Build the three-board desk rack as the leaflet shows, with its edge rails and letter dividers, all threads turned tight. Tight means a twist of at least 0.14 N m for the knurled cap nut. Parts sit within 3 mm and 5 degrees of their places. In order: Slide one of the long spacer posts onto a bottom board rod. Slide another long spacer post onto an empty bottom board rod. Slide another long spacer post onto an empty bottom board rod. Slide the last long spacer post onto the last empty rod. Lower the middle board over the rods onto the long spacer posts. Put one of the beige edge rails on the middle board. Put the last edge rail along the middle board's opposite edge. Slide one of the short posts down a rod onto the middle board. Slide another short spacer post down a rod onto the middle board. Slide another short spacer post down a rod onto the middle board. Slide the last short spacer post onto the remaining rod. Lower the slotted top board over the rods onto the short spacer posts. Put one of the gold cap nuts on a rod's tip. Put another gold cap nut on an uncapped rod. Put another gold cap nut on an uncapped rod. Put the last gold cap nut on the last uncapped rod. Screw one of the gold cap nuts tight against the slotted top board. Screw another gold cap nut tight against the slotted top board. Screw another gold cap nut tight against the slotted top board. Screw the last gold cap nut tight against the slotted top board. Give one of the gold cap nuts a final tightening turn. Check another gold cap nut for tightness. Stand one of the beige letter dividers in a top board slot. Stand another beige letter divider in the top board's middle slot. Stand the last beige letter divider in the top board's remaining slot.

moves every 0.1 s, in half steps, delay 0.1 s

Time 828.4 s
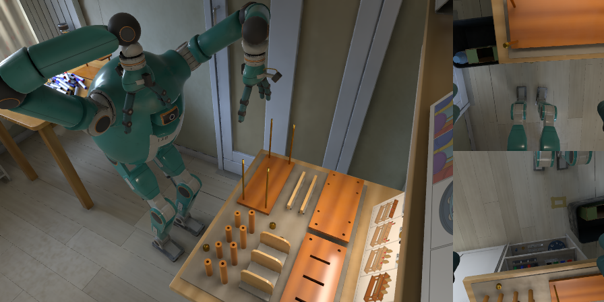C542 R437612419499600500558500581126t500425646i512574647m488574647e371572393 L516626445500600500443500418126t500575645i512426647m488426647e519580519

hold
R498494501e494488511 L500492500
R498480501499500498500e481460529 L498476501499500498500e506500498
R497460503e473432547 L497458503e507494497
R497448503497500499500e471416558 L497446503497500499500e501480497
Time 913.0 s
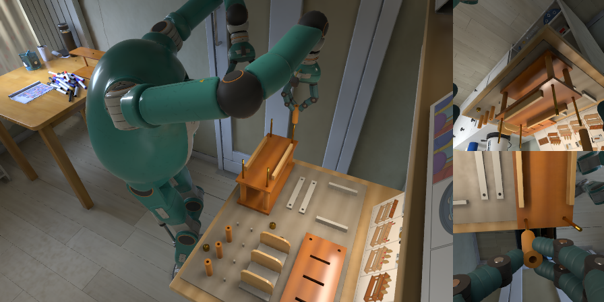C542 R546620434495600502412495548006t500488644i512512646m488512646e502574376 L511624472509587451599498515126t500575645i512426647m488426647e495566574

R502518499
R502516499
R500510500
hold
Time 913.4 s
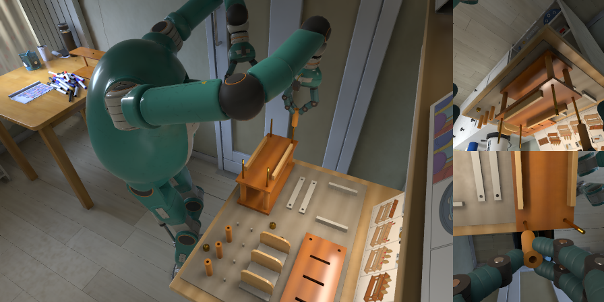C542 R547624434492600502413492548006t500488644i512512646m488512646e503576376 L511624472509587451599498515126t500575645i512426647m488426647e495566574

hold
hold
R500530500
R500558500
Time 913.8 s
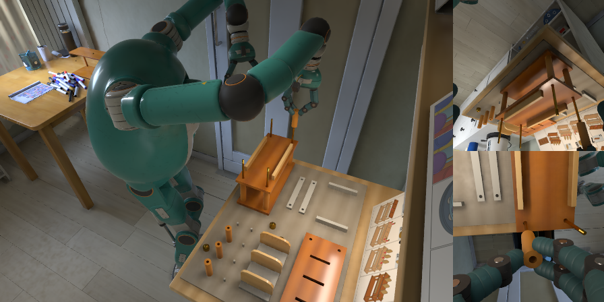C542 R547626434493600502412492548006t500488644i512512646m488512646e503577376 L511624472510587451599498515126t500575645i512426647m488426647e495566574

R500574500e504528494
R500568500t500513495i500488495e504524494
R500550500
R499532498
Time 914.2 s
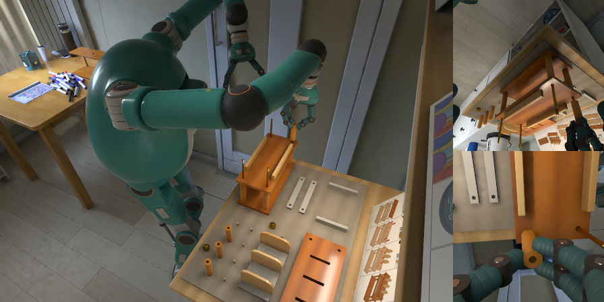C542 R547640434492600502413492548006t500488645i512511646m488512646e504583374 L511624472509587451599498515126t500575645i512426647m488426647e495567574

R500510500
hold
hold
hold
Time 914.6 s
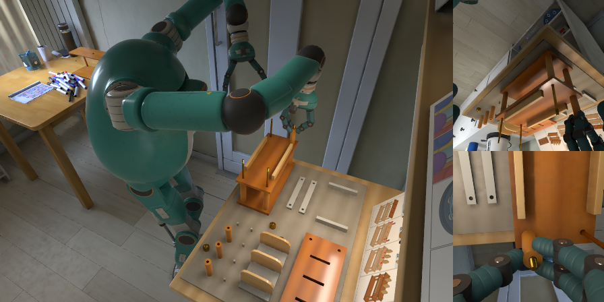C542 R547641434493600503412492548006t500488645i512511646m488512646e504583374 L511624472509587451599498515126t500575645i512426647m488426647e495566574

Rt500510495i500491496m500491496
Rt500503499i500497499m500497499
Rt500499500i500501500m500501500
Rt500498500i500502500m500502500
Rt500497500i500503500m500503500
Rt500496500i500504500m500504500
Rt500492500i500508500m500508500
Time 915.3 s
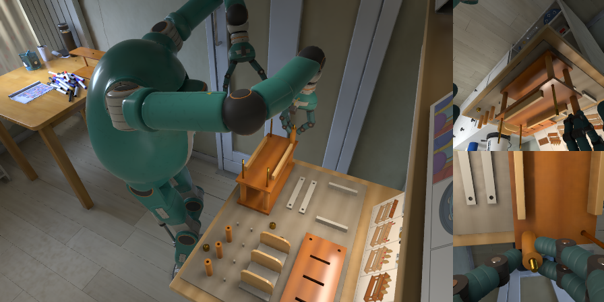C542 R547642434493600502413492548014t500485645i512515646m488515646e504584374 L511624472509587451599498515126t500575645i512426647m488426647e495566574

Rm500506500
Ri500504500
Rt500498501
R500494500m500500501
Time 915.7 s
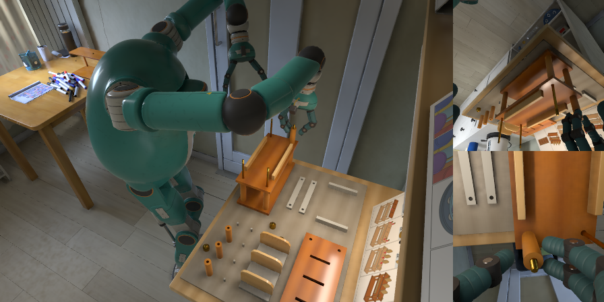C542 R547641434493600502413492548026t500478645i512521646m488521646e504583374 L511624472509587451599498515126t500575645i512426647m488426647e495566574

R500468500
R500444500
R496444495
R487460482
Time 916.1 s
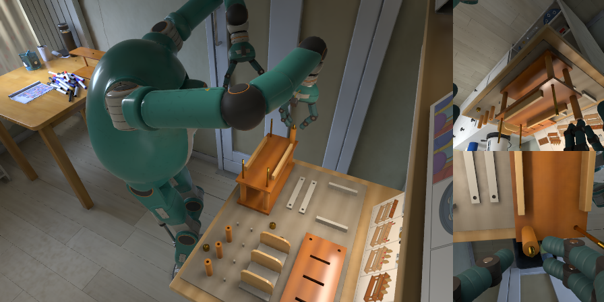C542 R546632434493600502413492548026t500477646i512521646m488521647e503579374 L511624472510587451599498515126t500575645i512426647m488426647e495566574

R463478454
R442490426
R427498406
R421500402500500500500
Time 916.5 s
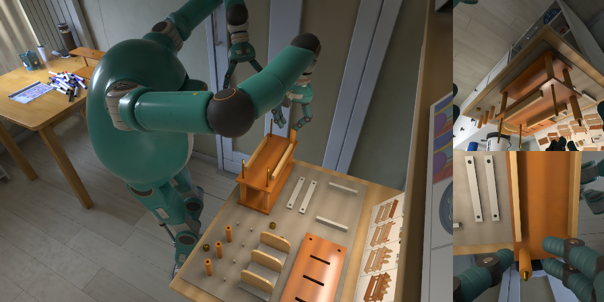C542 R536629420493600502412493548026t500477646i512521646m488521647e493577359 L511624472509587451599498515126t500575645i512426647m488426647e495566574

R419502400
R421500400
R420500398500500500500
R421504400
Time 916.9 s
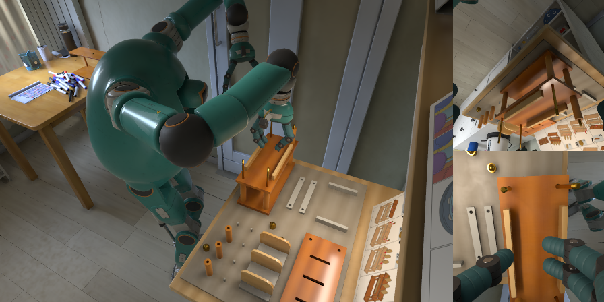C542 R519629398494600503412494548026t500477646i512521646m488521647e471577341 L511624472509587451599498515126t500575645i512426647m488426647e495566574

R425522405500500500500
R429542410
R436566417498500501500
R443582425
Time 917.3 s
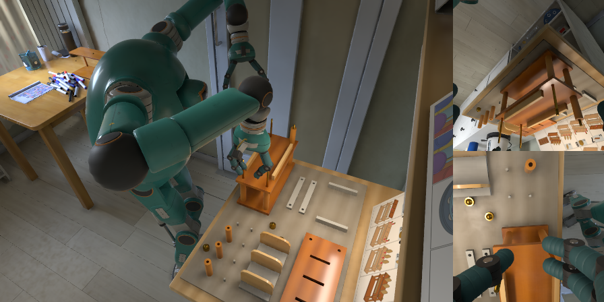C542 R503638378495600503413494548026t500477646i512521646m488521647e446577332 L511624472509587451599498515126t500575645i512426647m488426647e495566574

R447590428499500498500
R448590432
R459578449
R475560469
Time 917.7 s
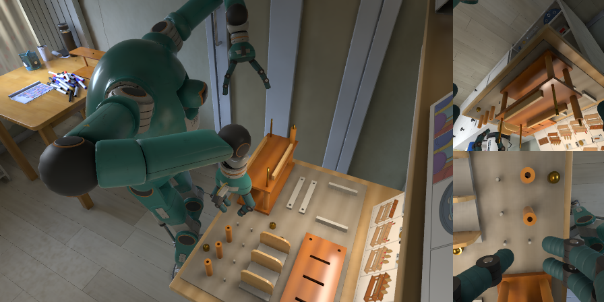C542 R493657364495600503412494548026t500477646i512521646m488521647e431576331 L511624472509587451599498515126t500575645i512426647m488426647e495566574

R491534487
hold
R500500500
hold
R500502500
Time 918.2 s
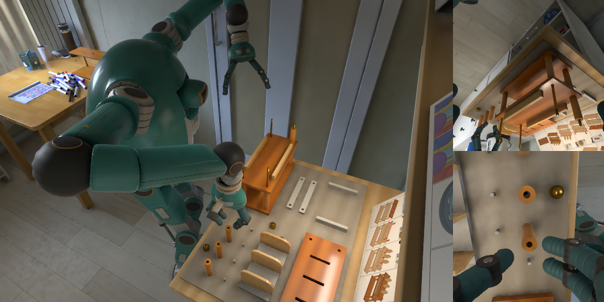C542 R492661363495600503412494548026t500477646i512521646m488521647e431576331 L511624472509587451599498515126t500575645i512426647m488426647e495566574

R502518499
R500534500
R500538500
R500532500
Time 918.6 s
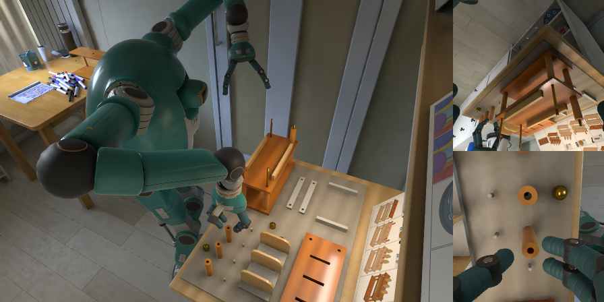C542 R492667363495600503413494548026t500477646i512521646m488521647e433578330 L511624472509587451599498515126t500575645i512426647m488426647e495566574

R500518500
hold
hold
Rt500505500i500497501m500495500
Rt500506500i500496501m500494500
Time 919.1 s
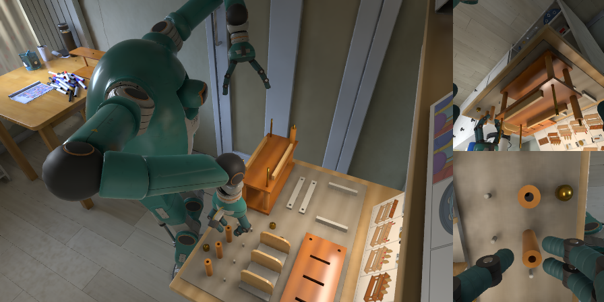C542 R492669363495600503413494548025t500478646i512520646m488520647e434578330 L511624472509587451599498515126t500575645i512426647m488426647e495566574

Rt500506500m500494500
Rt500506500i500494500m500494500
Rt500506500i500494500m500494500
Rt500506500i500494500m500494500
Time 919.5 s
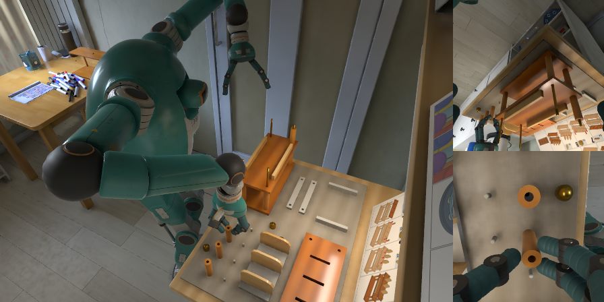C542 R492669363495600503413494548011t500486646i512515647m488513647e434578330 L511624472509587451599498515126t500575645i512426647m488426647e495566574

Rt500501499i500499499m500497499
Rt500507496i500495497m500494497
Rt500513493i500490495m500490495
Rt500518491i500486494m500487494
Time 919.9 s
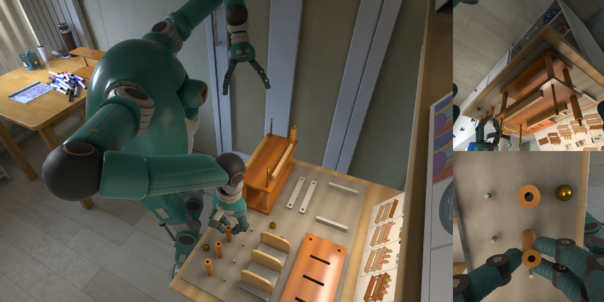C542 R492669363495600503413494548007t500487645i512513646m488511646e434578330 L511624472509587451599498515126t500575645i512426647m488426647e495566574

R500496500t500517492i500487495
R500476500t500516493
R501448504t500515493
R510420520
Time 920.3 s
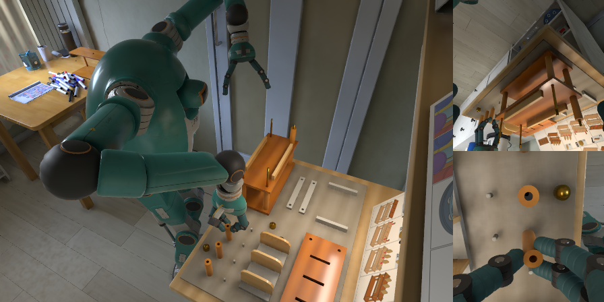C542 R492664363495600503413494548006t500489644i512513646m488510646e432577330 L511624472509587451599498515126t500575645i512426647m488426647e495566574

R519400538
R527394554
R531398563
R533400569501500502500e565496507
